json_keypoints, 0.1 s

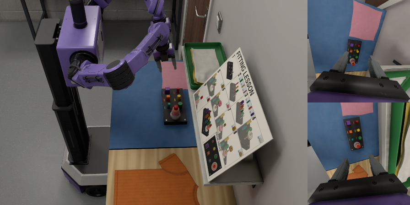R 452 -128 361, 23 -1 -97, 97 0 23, 60. L 452 71 362, 24 0 -97, 97 0 24, 60. Base. Camera 319 -1231 1367, 4 66 -75, 100 -4 2
{"right": {"points": [423.8, -126.9, 477.2, 412.9, -127.8, 351.2, 490.8, -127.7, 369.9]}, "left": {"points": [422.7, 71.3, 478.1, 490.5, 71.2, 371.4, 413.3, 71.3, 352.0]}, "base": [0.0, 0.0, 0.000]}

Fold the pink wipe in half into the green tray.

{"right": {"points": [415.1, -100.1, 444.4, 403.1, -99.9, 318.4, 481.2, -99.9, 336.5]}, "left": {"points": [414.0, 100.0, 445.3, 480.8, 100.5, 338.0, 403.5, 99.9, 319.3]}, "base": [0.2, 0.0, -0.001]}
